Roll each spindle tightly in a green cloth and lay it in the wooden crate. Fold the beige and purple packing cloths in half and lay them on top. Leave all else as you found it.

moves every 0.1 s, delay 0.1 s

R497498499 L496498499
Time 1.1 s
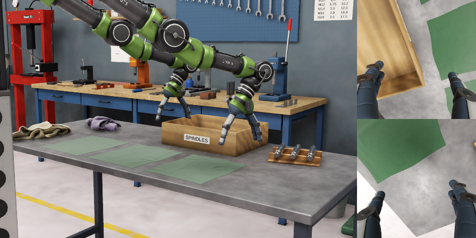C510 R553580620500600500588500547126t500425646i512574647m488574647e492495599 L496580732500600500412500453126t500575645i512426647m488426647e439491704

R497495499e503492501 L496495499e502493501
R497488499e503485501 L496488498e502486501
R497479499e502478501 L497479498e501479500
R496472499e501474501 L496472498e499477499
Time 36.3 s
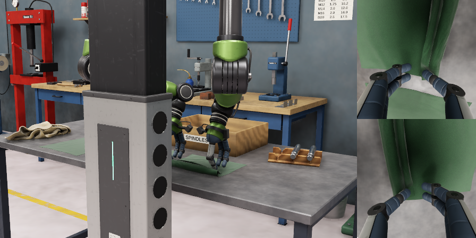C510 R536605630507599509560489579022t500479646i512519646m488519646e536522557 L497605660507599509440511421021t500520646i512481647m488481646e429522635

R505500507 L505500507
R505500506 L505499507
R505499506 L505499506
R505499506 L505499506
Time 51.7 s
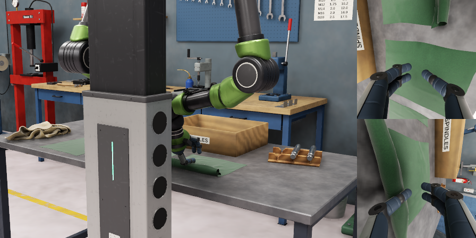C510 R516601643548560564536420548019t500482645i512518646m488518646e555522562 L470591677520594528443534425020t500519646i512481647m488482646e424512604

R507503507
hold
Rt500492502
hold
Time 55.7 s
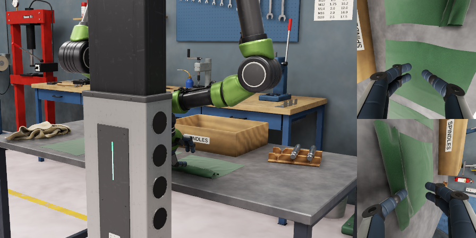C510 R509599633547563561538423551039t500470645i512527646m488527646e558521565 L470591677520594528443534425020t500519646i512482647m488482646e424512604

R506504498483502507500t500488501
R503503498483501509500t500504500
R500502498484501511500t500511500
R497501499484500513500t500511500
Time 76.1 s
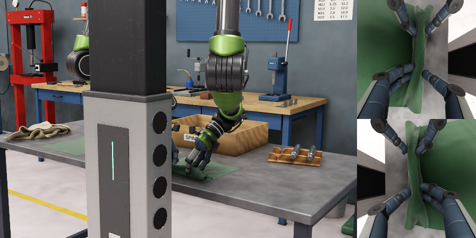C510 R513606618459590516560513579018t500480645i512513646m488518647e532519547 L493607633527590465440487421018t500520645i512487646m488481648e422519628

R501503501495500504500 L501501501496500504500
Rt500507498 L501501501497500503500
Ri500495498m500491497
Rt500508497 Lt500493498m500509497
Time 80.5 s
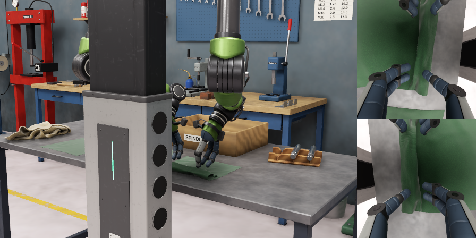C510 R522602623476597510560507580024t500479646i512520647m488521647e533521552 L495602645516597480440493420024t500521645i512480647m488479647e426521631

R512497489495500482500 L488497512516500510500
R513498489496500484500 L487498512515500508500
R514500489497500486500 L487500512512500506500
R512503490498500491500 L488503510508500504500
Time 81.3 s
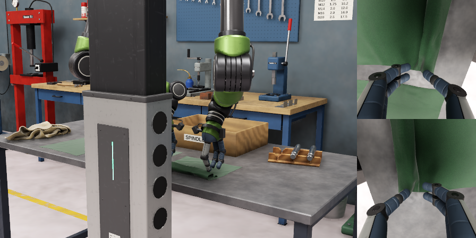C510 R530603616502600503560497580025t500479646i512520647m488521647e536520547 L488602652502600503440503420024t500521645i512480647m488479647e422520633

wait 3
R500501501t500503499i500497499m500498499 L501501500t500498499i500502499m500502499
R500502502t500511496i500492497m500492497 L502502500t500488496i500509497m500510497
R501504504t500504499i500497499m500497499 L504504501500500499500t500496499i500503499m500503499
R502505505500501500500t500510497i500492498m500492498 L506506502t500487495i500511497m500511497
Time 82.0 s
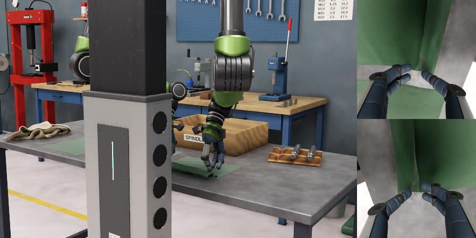C510 R530603617502600503560497580015t500484644i512516645m488517645e536520547 L488603652502600503440503420014t500516643i512484645m488484645e423520633

R502508505t500499501i500500501m500501501 L505508502t500500501i500500501m500500501
R501509503t500507498i500494499m500495499 L504509501t500491497i500507498m500507498
R500510501t500494503i500504502m500504502 L501510499t500508504i500494503m500494503
R499510499t500494502 L500510498m500495502
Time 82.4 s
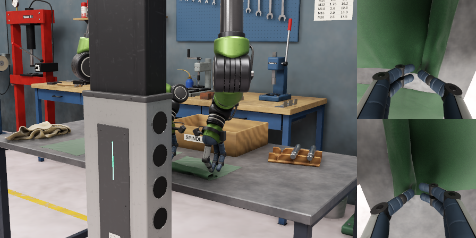C510 R531606618502600503560497580007t500489643i512512645m488514645e536520549 L490606653502600503440504420003t500509642i512489644m488489644e424520633

R499509499 L499509498i500494502
R499507499
L500504499i500499500
Ri500501500 Lm500499500
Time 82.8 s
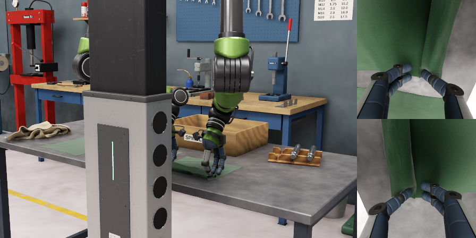C510 R531608618502600503561497580018t500482645i512517647m488517647e536520550 L490608652503600503440504420017t500518645i512483647m488483647e425521634

Lt500501500
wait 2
Rt500504500i500495500m500495500 L500500500t500496500i500505500m500505500
hold
R500500500t500504500i500495500m500495500 Li500505500m500505500
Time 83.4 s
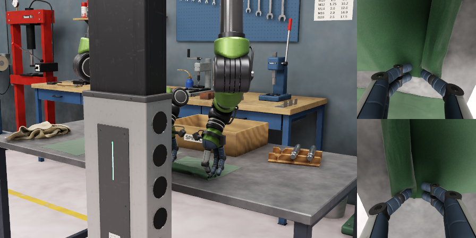C510 R531609618502600503560497580015t500483645i512516647m488516647e536521550 L490609652503600503440504420014t500516645i512485647m488484647e425521634

Rt500504500i500494500m500495500 Lt500496500i500505500m500505500
Rt500504500i500495500m500495500 Lt500496500i500505500m500505500
Rt500504500i500494500m500495500 Lt500496500i500505500m500505500
Rt500504501i500494500m500495500 Lt500496501i500505500m500505500
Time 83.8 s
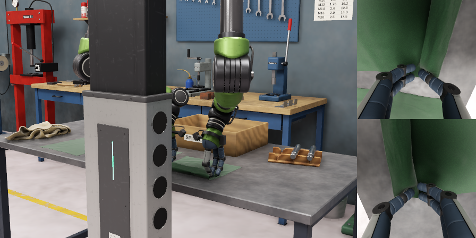C510 R531609618502600503560497580004t500488645i512509647m488510647e536521550 L490609652503600503440504420004t500511645i512490647m488490647e425521634

Rt500504500i500494500m500495500 Lt500496501i500505500m500505500
Rt500505500i500494500m500494500 Lt500496500i500505500m500505500
Rt500506500i500494500m500494500 Lt500495500i500506500m500506500
Ri500496499m500494499 Lt500494500
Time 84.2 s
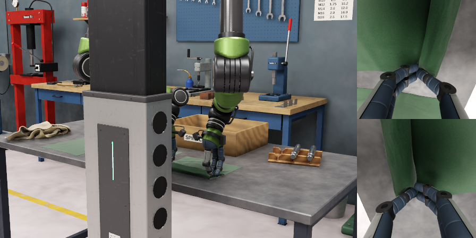C510 R531609618502600503560497580000t500492646i512504647m488506648e536521551 L490609652503600503440504420000t500507646i512496647m488495647e425521634

Rt500502499m500497499
Rt500514493i500488494m500487494 Lt500487494i500511495m500511495
Rt500524485i500480489m500480489 Lt500476485i500521489m500521489
Rt500531479i500474484m500474484 Lt500469478i500527484m500527484
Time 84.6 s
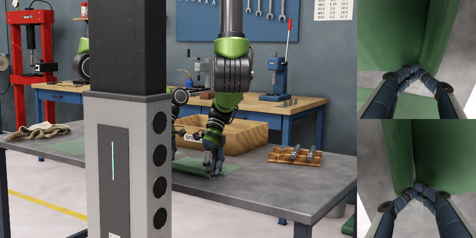C510 R531609618502600503560497580000t500495645i512501647m488502647e536521551 L490608652503600503440504420000t500504646i512498648m488497648e425521634

Ri500476485m500476485
Rt500527482m500477486 L500500500t500474481
R500500500t500525483 Lt500479484i500518488m500519488
L500500501t500483488
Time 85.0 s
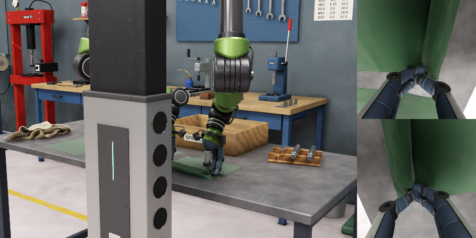C510 R531609618502600503560497580000t500499643i512499646m488499645e536521551 L490609652503600503440504420000t500493639i512508642m488508642e425521634

Li500514491m500515491
R501500501 L501500501
hold
hold
L500499500m500515490
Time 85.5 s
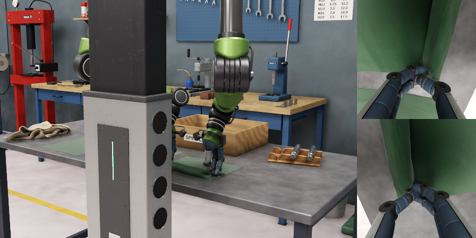C510 R531609618502600503560497580000t500499643i512499646m488498645e536521551 L490609653503600503440504420000t500493640i512508642m488508643e426521634

hold
Lt500512506i500488505m500488504
hold
Lt500511504i500489504
Lm500491504
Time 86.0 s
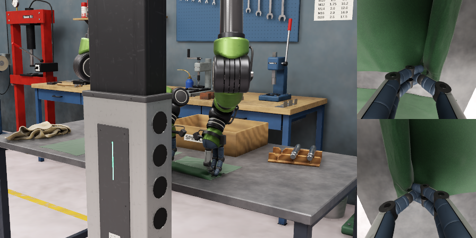C510 R531609618502600503560497580000t500499643i512499646m488498645e536521551 L490609653503600503440504420000t500495641i512505644m488504644e426521634

Lt500511504
Li500490504
Lt500511504
Li500490505m500490505
hold
Lt500510503
Lt500510503i500489505m500489505
Lt500510503
hold
Lt500509503
hold
Lt500509503
Lt500509503
Lt500509502
hold
Lm500488506
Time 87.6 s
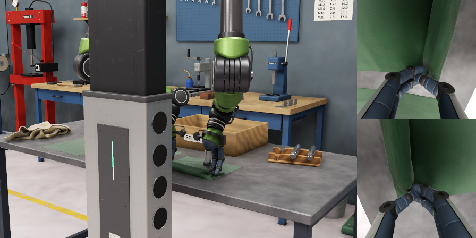C510 R531609618502600503560497580000t500499643i512499646m488498645e536521551 L490609653503600503440504420000t500498639i512507642m488507642e426521634

R500498500t500523484i500480487m500481488 L500498500t500509502m500487506
R500495500500500499500t500511492i500491493m500493494 L500494500501500499500t500514503i500482507m500482507
R500489501t500494500i500508499m500509500 L500489501502500499500t500520503i500477507m500476507
R499483501t500485502i500516501m500516501 L499482502503500498500t500522504i500473508m500473508
R497479503501500499500t500486503m500514502 L498478506504500496500
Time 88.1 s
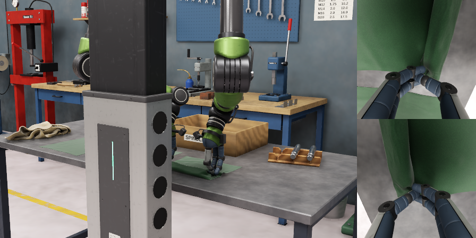C510 R531608619502600503561496580000t500499643i512500645m488500645e536521551 L491608653503600503440504420000t500500638i512508641m488508641e425521634

R490480507 L493480513505499494500t500520505i500475510m500474510
R487485510 L491485517505499494500t500520505i500474510m500473510
R489491508 L492491514504499496500
L496496508t500519505
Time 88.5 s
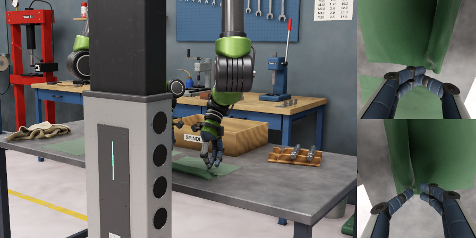C510 R529601620503600504560495580012t500485645i512514646m488514647e537520550 L489601656508599508441512420000t500501635i512509638m488509638e420519630

hold
Li500473511
hold
R499500500t500497500i500503500m500503500
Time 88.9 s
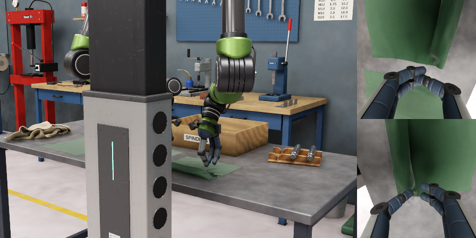C510 R528600622503600504560495580013t500484645i512515646m488515647e538521551 L488600658510599510441514420000t500502635i512509638m488509638e420518629

R492500504t500490500i500510500m500510500 L495498507502500498500t500524506i500471511m500466512
R483499508 L489496516504499496500
R475498512 L482494523505499494500i500471511
R471498512 L478493525506499494500t500515505i500476506m500482504
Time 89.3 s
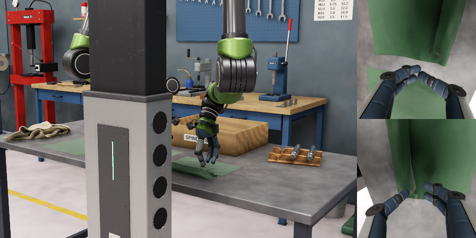C510 R526600623503600504561495579027t500477645i512522646m488521647e539521552 L487599660512599512442516421000t500511638i512500642m488494645e419518627

R470498511i500501500 L476492523506500495500t500504503i500490501m500495500
R469498509499500501500 L475492521507500497500t500500503m500500499
R471500508 L474491518507501498500i500499499m500501499
R473501508499500502500 L475491515507501499500t500498501m500501499
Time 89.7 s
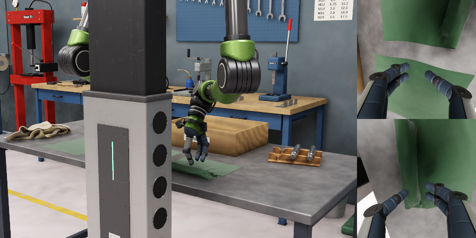C510 R515600627504600503560495580033t500474645i512525646m488524647e542522557 L479597669518597519443526422031t500525643i512477648m488477648e419515616

R478503507499500502500 L478492510t500498501i500501499m500501499
R483504506 L483494507504500500500m500501499
R489503504 L489496504
L494498502502500500500t500499501
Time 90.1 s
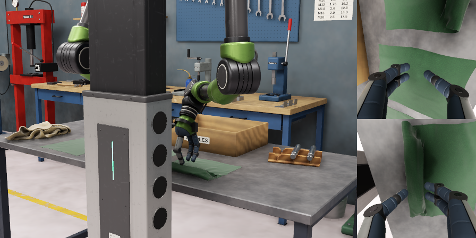C510 R508600629502600502560497580033t500474645i512524646m488524647e542523562 L472594673519595524443530424027t500523645i512478647m488479647e421512608

L498499501i500501500
hold
Lt500499500i500501499m500501499
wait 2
R500502499
R500504499
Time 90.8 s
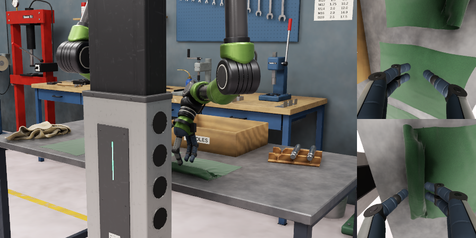C510 R507601630502600502561497580033t500474645i512525646m488524647e542523563 L471594673519595525443531424025t500522645i512480646m488480646e421512606

R500506499
R501508499
R501510499
R500511499
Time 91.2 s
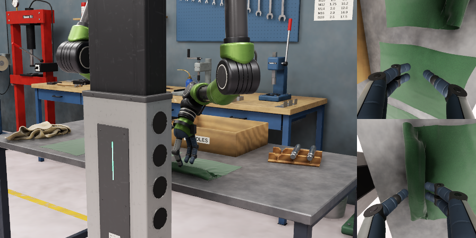C510 R507602629502600502561497580033t500474645i512525646m488524647e542523563 L471594673519595525443531424025t500522645i512480646m488480646e421512606

R500511500
R500511499
R500510499
R500509499
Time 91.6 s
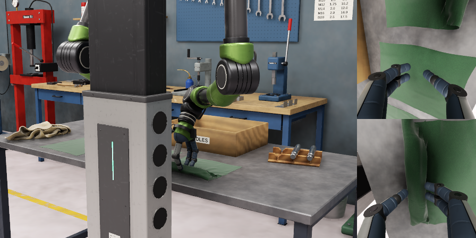C510 R507606629502600502560497580033t500474645i512525646m488524647e542523564 L471594673519595525443531424025t500522645i512480646m488480646e421512606

R500507499
R500505499
hold
Ri500499500
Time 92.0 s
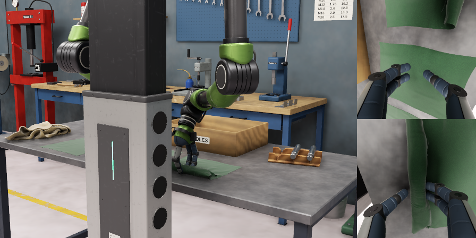C510 R507609629502600502561497580033t500474645i512525647m488525647e542524565 L471594673519595525443531424025t500522645i512480646m488480646e421512606

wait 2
Rt500505500i500495500m500494500
hold
Ri500495500
Rt500505500i500494500m500494500
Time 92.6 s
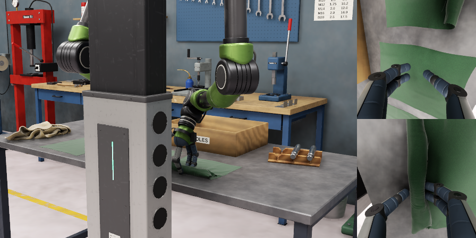C510 R507609629502600502561497580028t500478645i512523647m488522647e542524565 L471594673519595525443531424025t500522645i512480646m488480646e421512606

Ri500494500m500494500
Rt500505500i500494499m500494499
Rt500501500i500493499m500492499
Ri500497499m500497499
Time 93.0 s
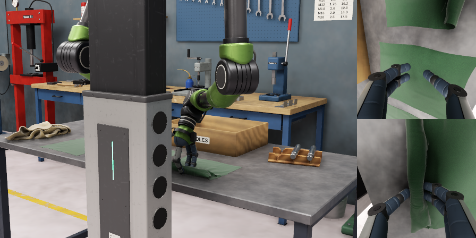C510 R507609629502600502561497580024t500479646i512521648m488520648e542524565 L471594673519595525443531424025t500522645i512480646m488480646e421512606

Rt500512495i500489496m500489496
Rt500524490i500481493m500480492
Rt500533482i500472488m500472487
hold
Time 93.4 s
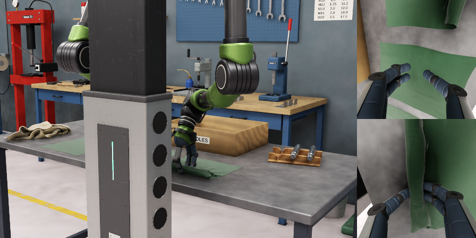C510 R507609629502600502561497580023t500480646i512520647m488519648e542524565 L471594673519595525443531424025t500522645i512480646m488480646e421512606

Rt500532483
hold
hold
hold
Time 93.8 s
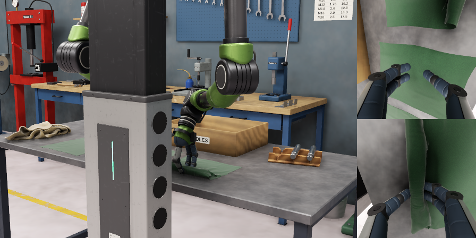C510 R507609629502600502561497580022t500481645i512521648m488520648e542524565 L471594673519595525443531424025t500522645i512480646m488480646e421512606

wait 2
R500498500
R500497500
R500495500
R500493500
R500492500
R500491499
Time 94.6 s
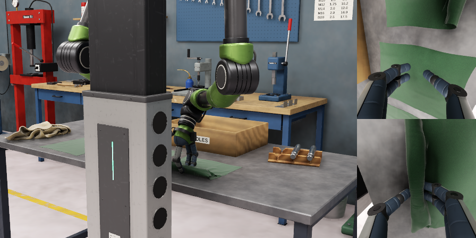C510 R507608629502600502561497580022t500481645i512521648m488520648e542524564 L471594673519595525443531424025t500522645i512480646m488480646e421512606

R500492499
R500491500
R500493500
R500494500
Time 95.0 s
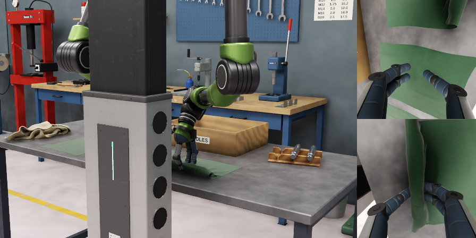C510 R507606629502600502560497580022t500481645i512521648m488520648e542523564 L471594673519595525443531424025t500522645i512480646m488480646e421512606

hold
hold
hold
R500497500
R500496501
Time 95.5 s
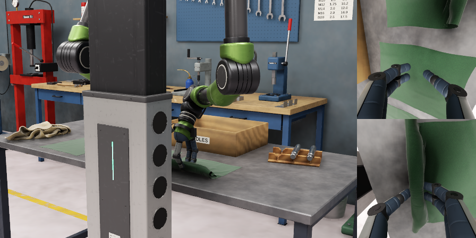C510 R507605629502600502561497580022t500481645i512521648m488520648e542523564 L471594673519595525443531424025t500522645i512480646m488480646e421512606

R501494502
R502492502
R503490503
R503489503501500499500
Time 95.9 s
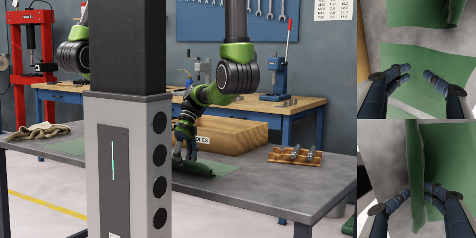C510 R507604630502600502560497580022t500481645i512521648m488520648e542523564 L471594673519595525443531424025t500522645i512480646m488480646e421512606

R503489503
R502489503
R502489503501499500500
R502490503
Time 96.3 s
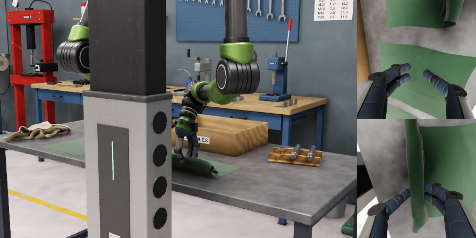C510 R508601631503600503560496580022t500481645i512521648m488520648e542523563 L471594673519595525443531424025t500522645i512480646m488480646e421512606

R502491503501500500500
R501493501501500499500
R501495501
hold
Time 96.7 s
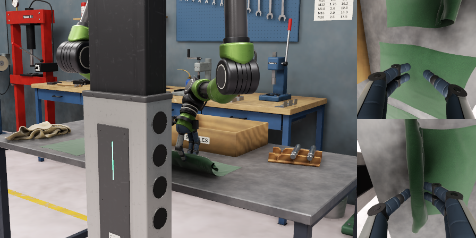C510 R509598632503600504560495580022t500481645i512521648m488520648e542523563 L471594673519595525443531424025t500522645i512480646m488480646e421512606

hold
hold
hold
R500499500
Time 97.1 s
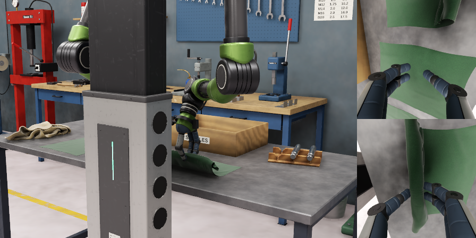C510 R509598632503600504560495580022t500481645i512521648m488520648e542523563 L471594673519595525443531424025t500522645i512480646m488480646e421512606

R501500501
R502501503
R503502504
R504503505
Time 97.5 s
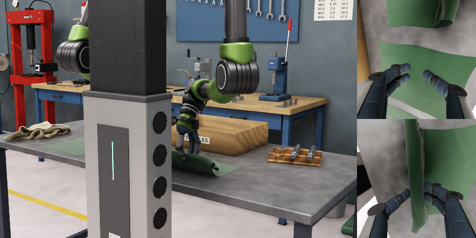C510 R510599632503600504560495580022t500481645i512521648m488520648e542523563 L471594673519595525443531424025t500522645i512480646m488480646e421512606

R504505504
R503506504499500501500
R502507502
R500507500499500501500
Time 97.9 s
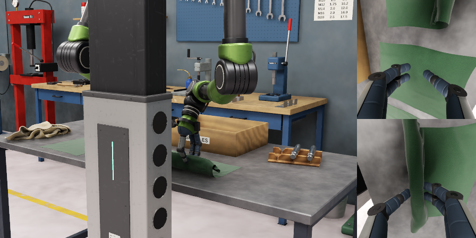C510 R511601634503600503560495580022t500481645i512521648m488520648e541524565 L471594673519595525443531424025t500522645i512480646m488480646e421512606

R498507497
R497506495
R496505493
R495504493500500501500
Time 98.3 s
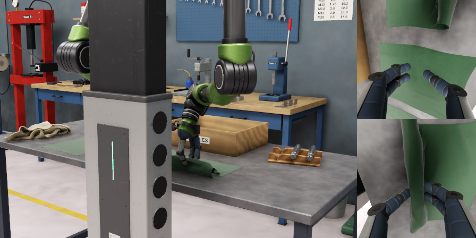C510 R510603633502600503560496580022t500481645i512521648m488520648e541524566 L471594673519595525443531424025t500522645i512480646m488480646e421512606

R494504493
R494504493
R495504492
R495503492
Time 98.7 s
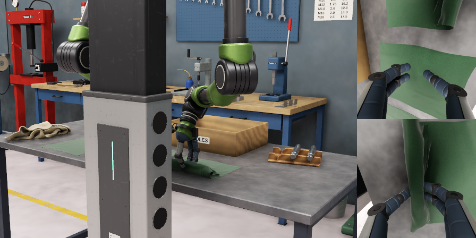C510 R509606631502600503560497580022t500481645i512521648m488520648e541524565 L471594673519595525443531424025t500522645i512480646m488480646e421512606

R495503492499500500500
R494502492
R494502492
R494502492
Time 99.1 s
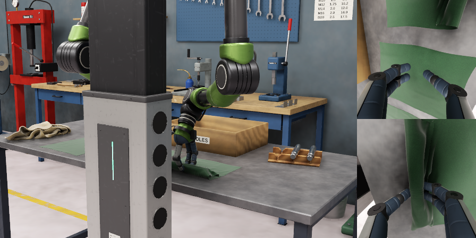C510 R507607629502600502560498580022t500481645i512521648m488520648e542523564 L471594673519595525443531424025t500522645i512480646m488480646e421512606

R494501492
R494501492
R495500493
R496500494
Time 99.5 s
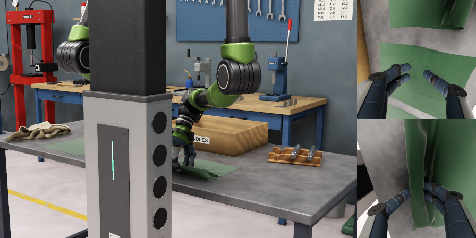C510 R505608626502600501560498580022t500481645i512521648m488520648e543523563 L471594673519595525443531424025t500522645i512480646m488480646e421512606

R497500495
R498499497
hold
hold
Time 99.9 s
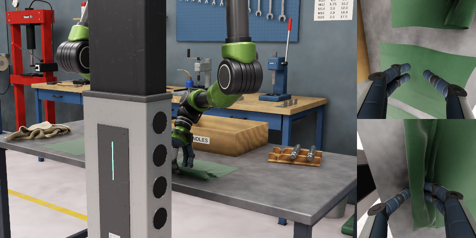C510 R504608625502600502560498580022t500481645i512521648m488520648e543523563 L471594673519595525443531424025t500522645i512480646m488480646e421512606

hold
R500500500t500528487i500475489m500474489
R500501500t500515494i500486494m500485494
Rt500499500i500499498m500499498
Rt500493501i500504499m500504499
Rt500493501m500505499
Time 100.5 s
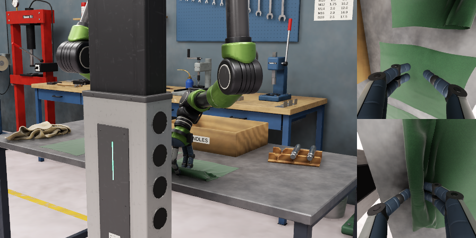C510 R504609625502600502560498580023t500481645i512521648m488520647e543523563 L471594673519595525443531424025t500522645i512480646m488480646e421512606

Rt500493501i500505500
Rt500498500i500502500m500502500
hold
hold
